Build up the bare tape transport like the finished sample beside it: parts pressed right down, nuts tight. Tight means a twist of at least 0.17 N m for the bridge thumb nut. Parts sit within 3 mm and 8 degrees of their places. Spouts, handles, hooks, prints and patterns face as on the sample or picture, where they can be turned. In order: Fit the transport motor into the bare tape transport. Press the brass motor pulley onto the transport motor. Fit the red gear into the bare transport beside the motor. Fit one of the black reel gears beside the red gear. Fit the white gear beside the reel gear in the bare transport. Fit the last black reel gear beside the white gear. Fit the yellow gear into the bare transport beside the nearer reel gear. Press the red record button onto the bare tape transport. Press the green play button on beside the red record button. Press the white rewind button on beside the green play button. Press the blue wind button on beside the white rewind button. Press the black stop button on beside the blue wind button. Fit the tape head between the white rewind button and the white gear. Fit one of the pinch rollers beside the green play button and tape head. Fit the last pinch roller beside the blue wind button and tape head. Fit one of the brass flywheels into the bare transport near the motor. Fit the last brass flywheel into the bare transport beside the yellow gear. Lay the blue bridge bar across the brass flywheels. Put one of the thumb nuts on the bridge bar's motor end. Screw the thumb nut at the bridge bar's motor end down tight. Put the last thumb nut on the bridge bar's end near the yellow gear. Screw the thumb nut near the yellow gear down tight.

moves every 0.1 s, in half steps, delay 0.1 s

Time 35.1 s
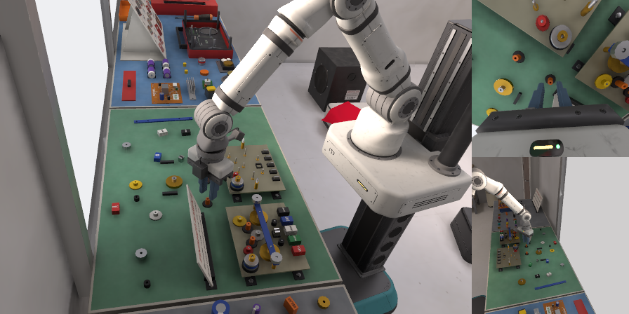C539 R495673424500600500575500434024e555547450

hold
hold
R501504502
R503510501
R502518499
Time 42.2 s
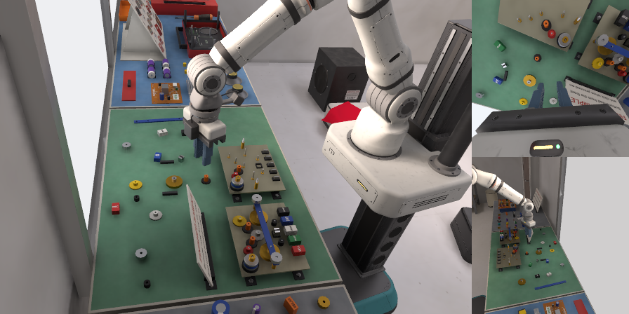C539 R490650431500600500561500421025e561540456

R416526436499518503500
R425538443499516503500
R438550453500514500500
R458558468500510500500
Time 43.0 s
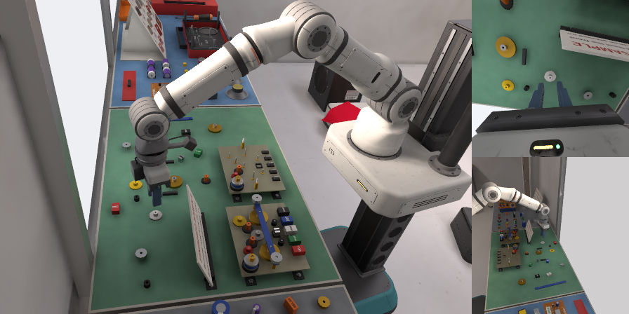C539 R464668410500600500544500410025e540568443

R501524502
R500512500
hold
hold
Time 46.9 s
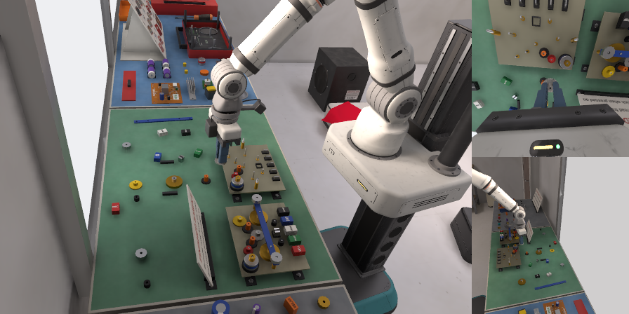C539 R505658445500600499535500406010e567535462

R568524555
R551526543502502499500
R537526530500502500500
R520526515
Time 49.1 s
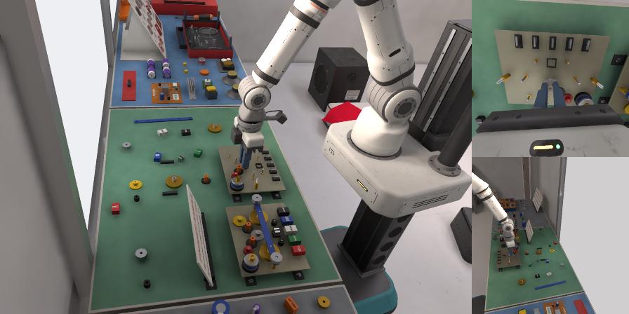C539 R520673457500600500532500405010e567534467

R500506500500500500509
hold
hold
hold
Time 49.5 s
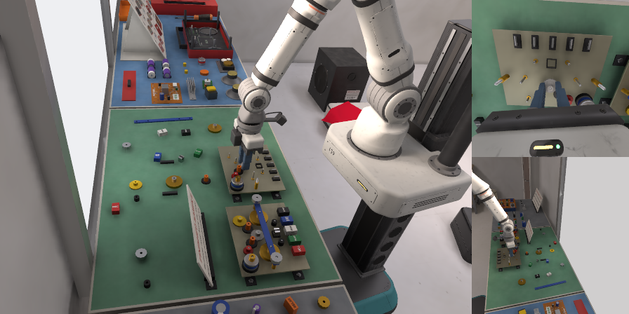C539 R520674457500600500532500405019e566535467

hold
R500490500
R500478500
R497468497500502500500
R489464496500502500506
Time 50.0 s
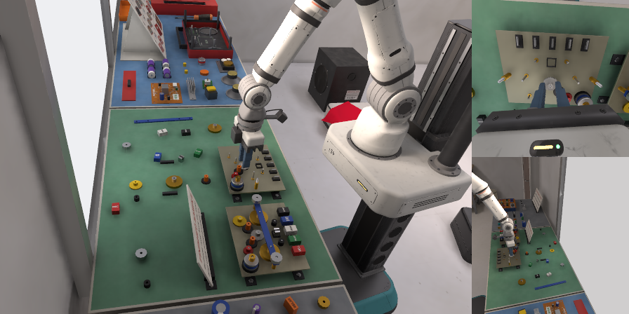C539 R520671457500600500532500405019e568534467

R471470489500504500500
R450482480500508500500
R431500471500510500500
R418512466500512500500
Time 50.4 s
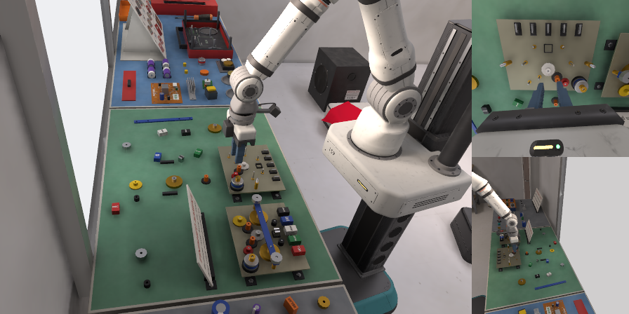C539 R512666454500600500528500404025e569533467

R420520467500512500500
R432524473500510500500
R454524481500506500500
R473522488
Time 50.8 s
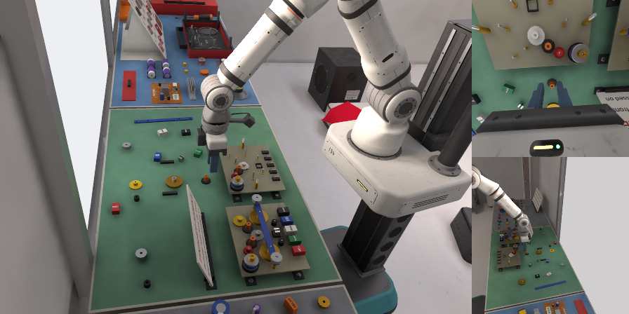C539 R496670447500600500520500402025e557541463

R489516496498502501500
R497510499
hold
hold
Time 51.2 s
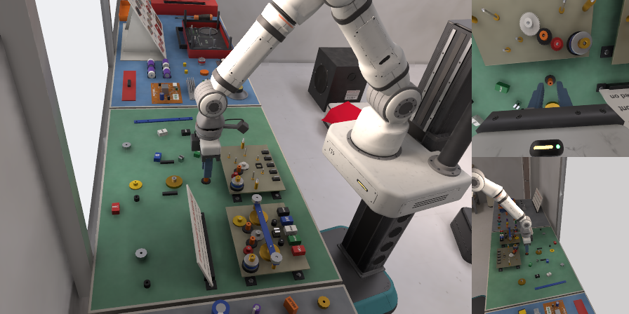C539 R493674446500600499519499402025e553545461

R500500500
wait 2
R501504502
R501512502
R500518500
R500520500
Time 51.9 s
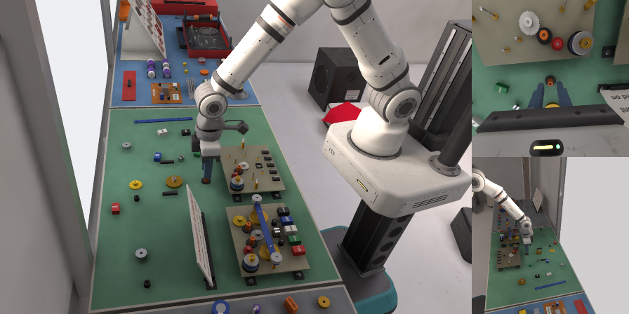C539 R493675446500600499519499402025e553546461

R500520500
R500518500
R500514500
R500508500
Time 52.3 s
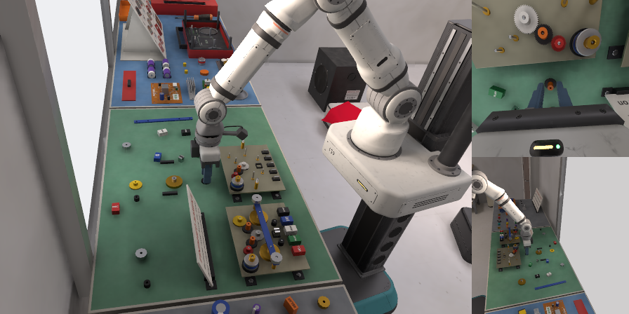C539 R493679446500600499519499402025e550548461

hold
hold
R500498500500500500475
hold
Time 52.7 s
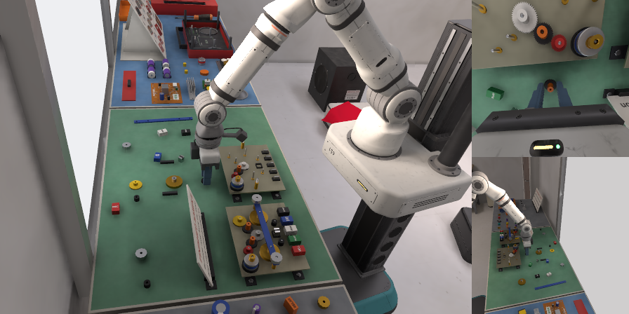C539 R493680446500600499519499402025e550549460

hold
hold
hold
hold
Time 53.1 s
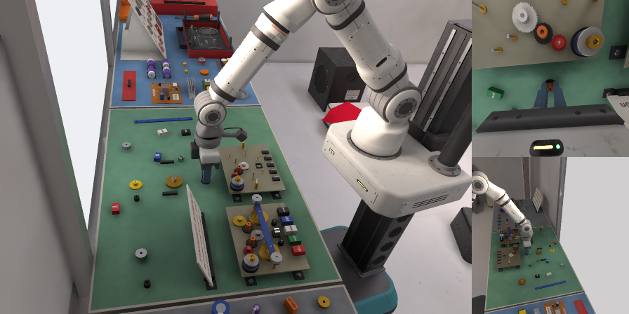C539 R493680446500600499519499402010e550548460

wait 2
R505490502
R510478509500502500500
R523462518501504502500
R539452529500506500500
R554446540500510500500
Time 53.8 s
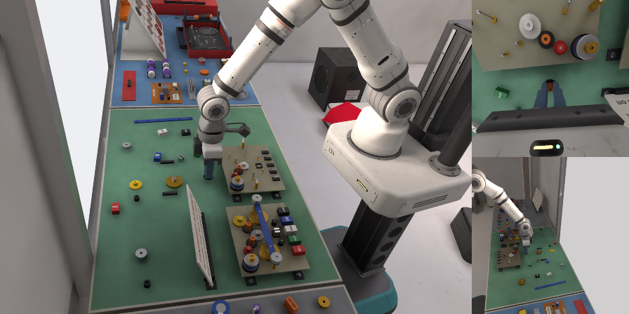C539 R496676448500600500518500402010e553545462

R564450546502512499500
R561468545502512499500
R552486539499510498500
R536502528499506498500
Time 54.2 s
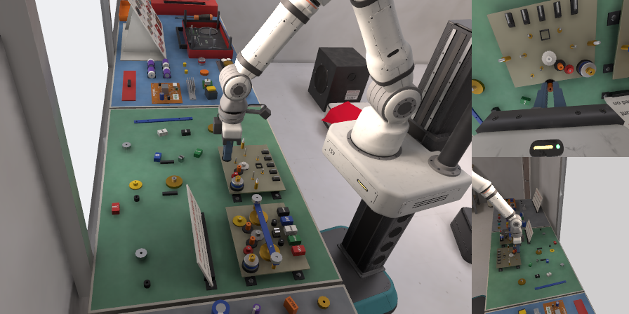C539 R508666457499600500510500400010e566534468

R522512516502504499500
R509514507
R503510501
R500504500
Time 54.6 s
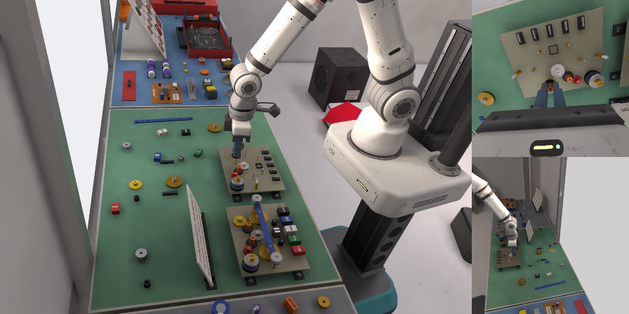C539 R514667461500600500506500400010e568533470

hold
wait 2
R500502500
R500504500
R500506500
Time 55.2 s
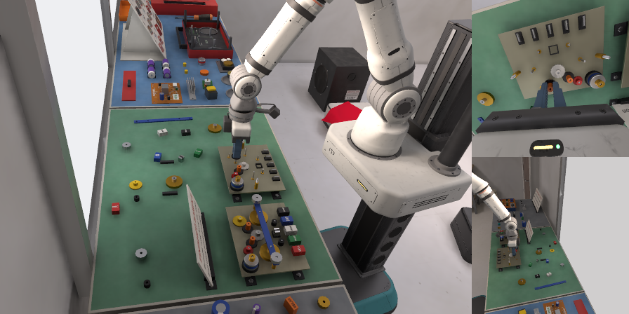C539 R514668461500600500506500400010e567533470

R500508500
R500508500
R500510500
R500510500
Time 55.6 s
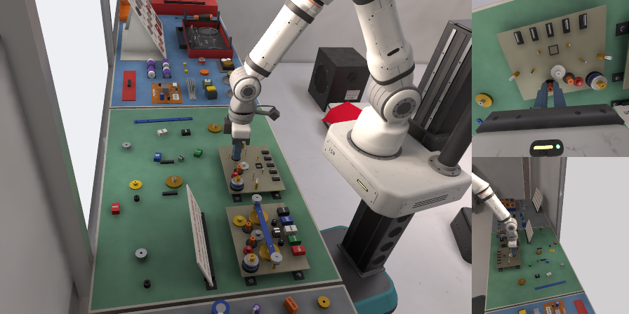C539 R514670461500600500506500400010e566534469

R500508500
R500508500
R500508500
R500510500
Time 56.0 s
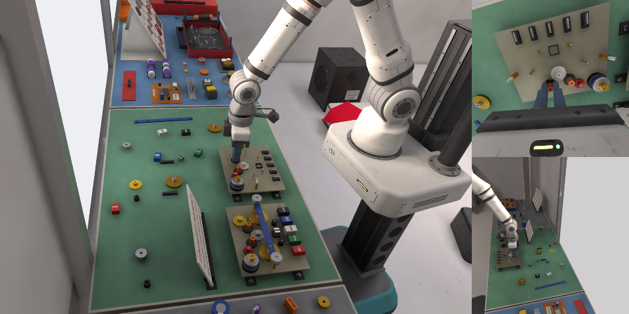C539 R514672461500600500506500400010e564535469

R500510500
R500506500500500500510
R500504500500500500508
hold
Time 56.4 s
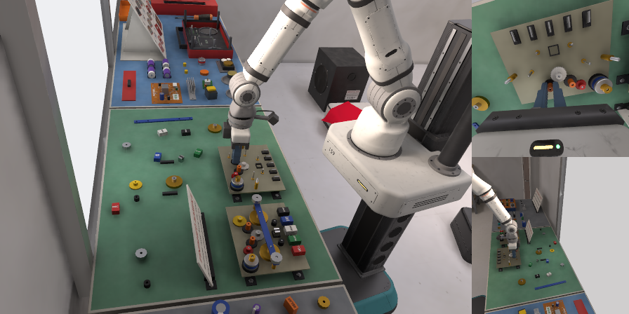C539 R514673461500600500506500400011e563536469

hold
hold
hold
hold
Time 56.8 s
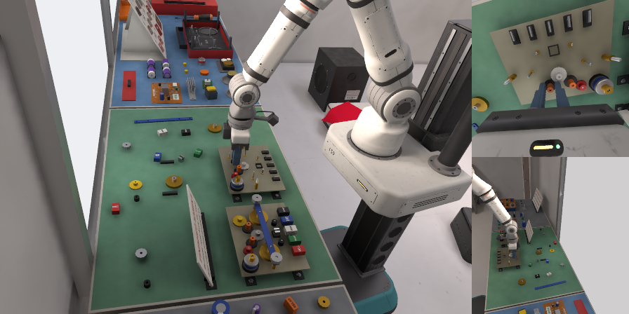C539 R514674461500600500506500400018e563536469

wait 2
R500490500
R500478500
R497468499
R489464496500500500506
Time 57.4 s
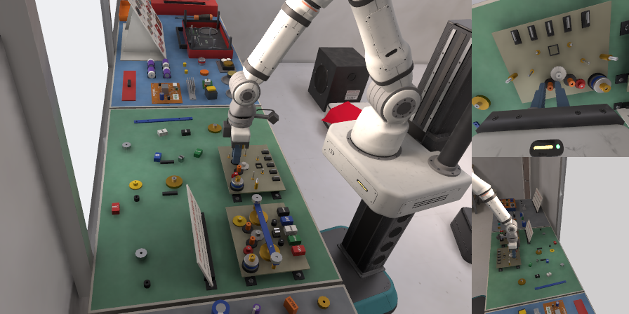C539 R514672461500600500506500400018e565535469

R474470490
R456478484
R434490479
R416498471
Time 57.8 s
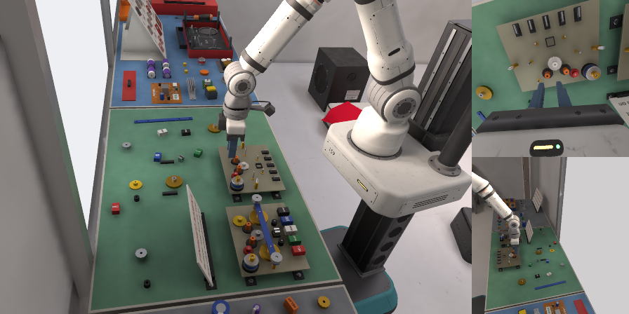C539 R508665459500600500506500400024e566534469

R407504466
R403506464
R402510464
R400512465
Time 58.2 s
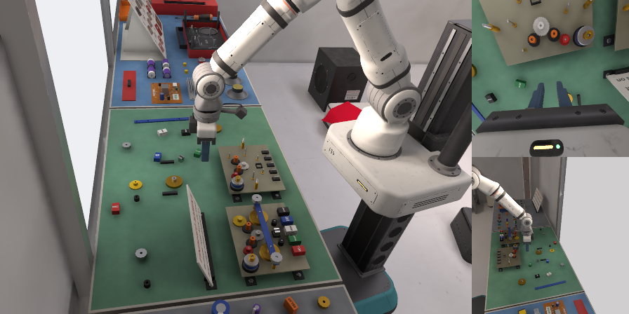C539 R489665452500600500506500400024e555543465

R400516465
R402516464
R404518465
R408518468
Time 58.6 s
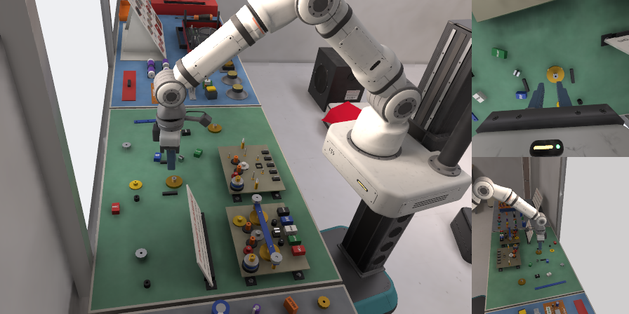C539 R467669444501600500506500400024e542557461

R420518472
R436516478
R457514486
R475512493
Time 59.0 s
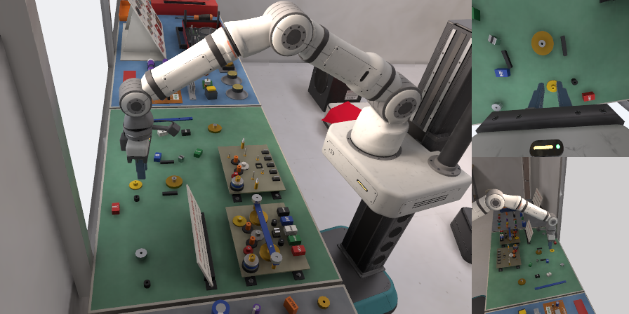C539 R450673438501600500507500400024e532574457

R489506496
R497504499
hold
hold
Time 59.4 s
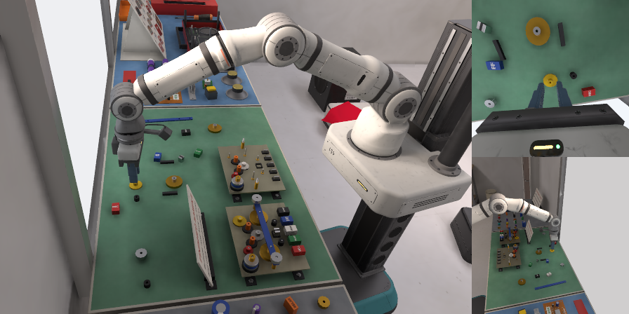C539 R446674437500600500507500400024e529579456

hold
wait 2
R502504499
R502510499
R500516500
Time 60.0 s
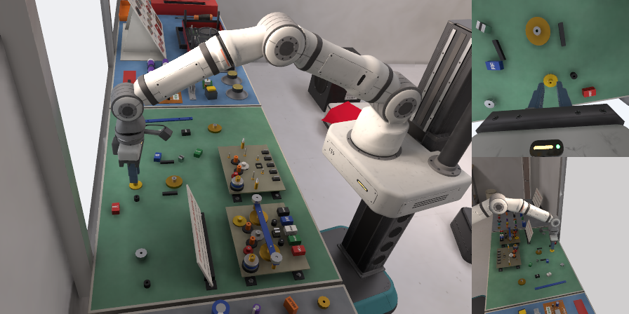C539 R446675437500600500506500400024e530579456

R500518500
R500518500
R502516499
R500512500
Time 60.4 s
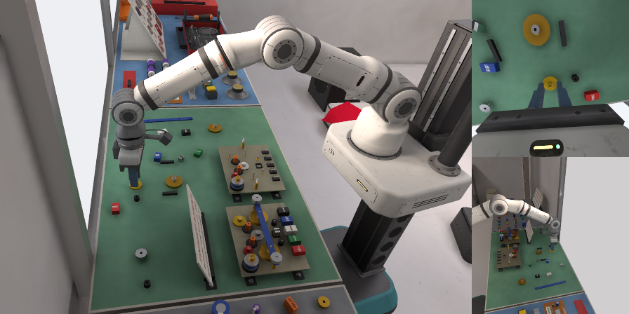C539 R446679437500600500506500400024e529581456

R500508500
hold
hold
R500498500500500500475
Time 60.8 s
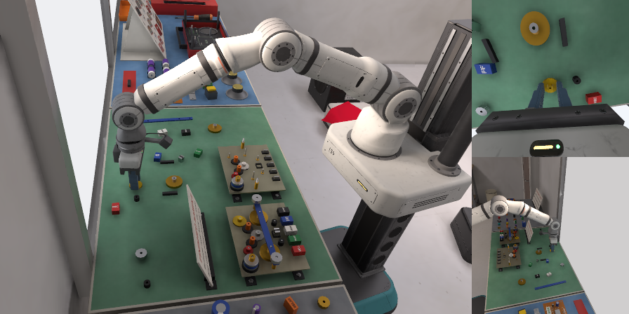C539 R446681437500600500506500400024e528582456

hold
hold
hold
hold
hold
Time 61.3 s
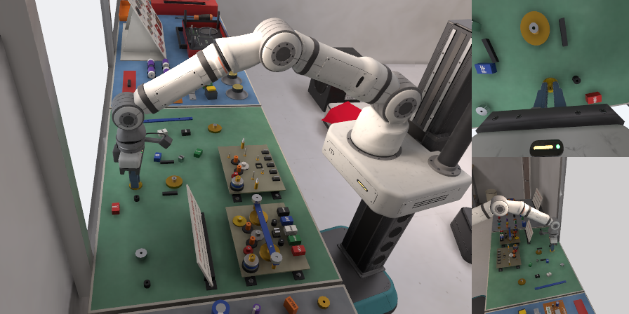C539 R446681437500600500506500400010e528582456

hold
hold
R505488502
R511476504500502500500
R524462511500504500500
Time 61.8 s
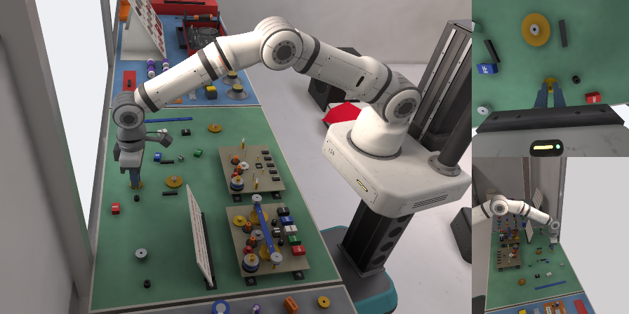C539 R447679437500600500506500400010e529581456

R541452519500504500500
R561448530500506500500
R578452538499510498500
R588466542499512498500
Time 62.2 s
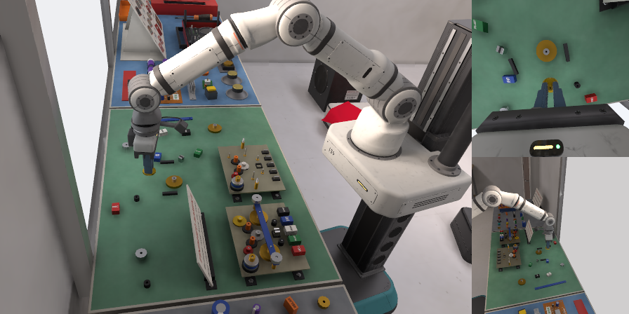C539 R455670441499600500503500400010e535567459

R591480543500510500500
R594490544502510499500
R594496546501512497500
R594500544499512498500
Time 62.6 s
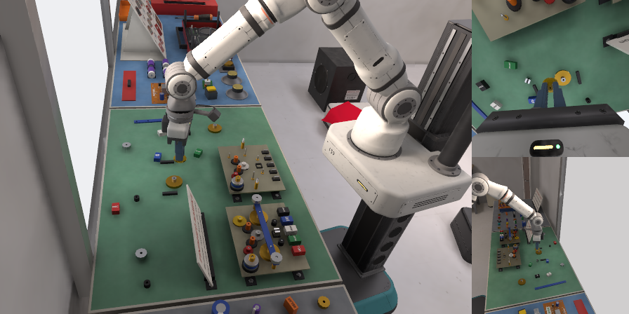C539 R477665452499600500493500400010e548550464

R594500544500510500500
R593498542502510499500
R587500540502510499500
R572502536499510498500
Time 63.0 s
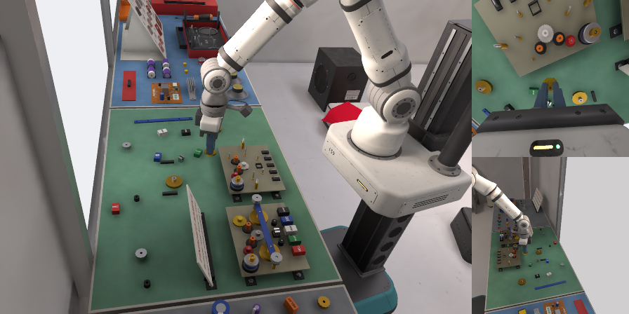C539 R497665461499600500485500401010e559539469

R558504529499508498500
R538510518
R522514510500502500500
R506512504
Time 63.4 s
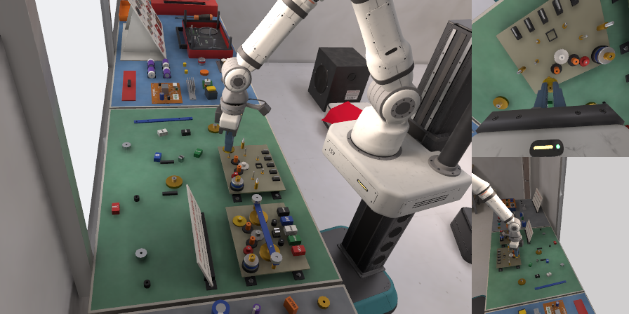C539 R508667467500600500481500402010e565534472

R503508501
R500504500
hold
hold
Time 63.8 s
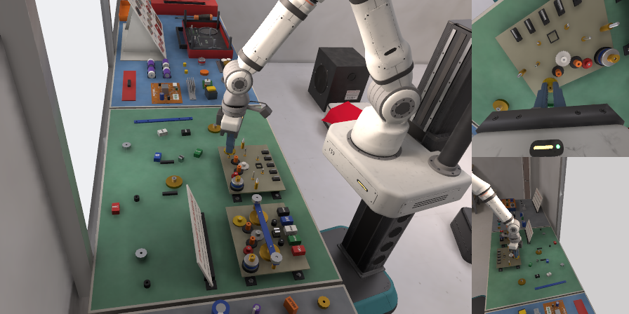C539 R509669467500600500480500402010e564535473

hold
R500502500
R500506500
R500508500
R500510500
R500510500
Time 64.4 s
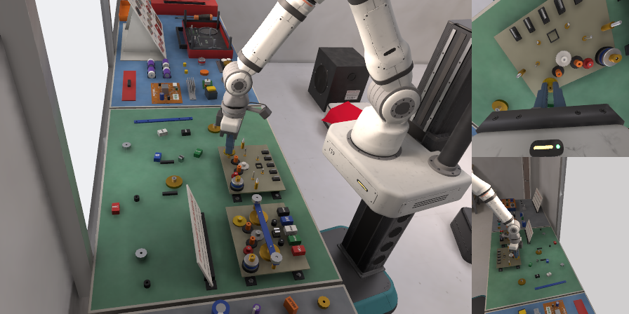C539 R509670467500600500480499402010e564535473

R500510500
R500510500
R500510500
R500510500
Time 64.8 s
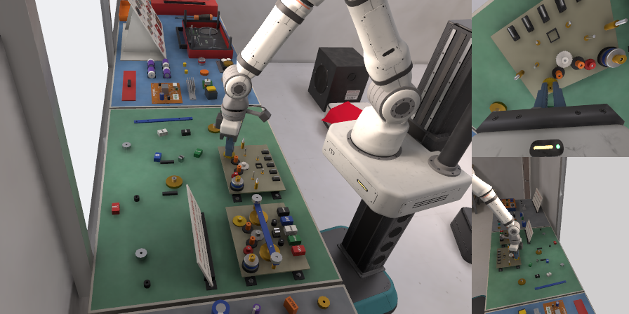C539 R509672467500600500480500402010e562537472

R500510500500500500510
R500506500500500500509
hold
hold
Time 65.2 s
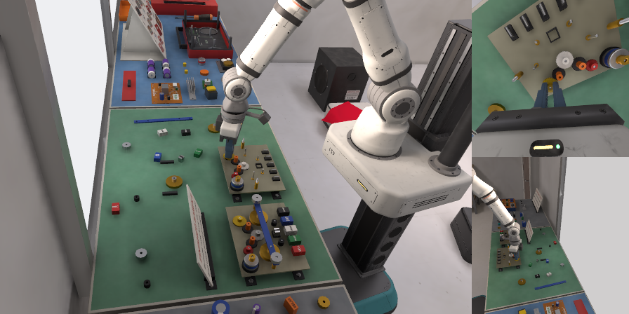C539 R509674467500600500480499402011e561537472

hold
hold
hold
R500490500
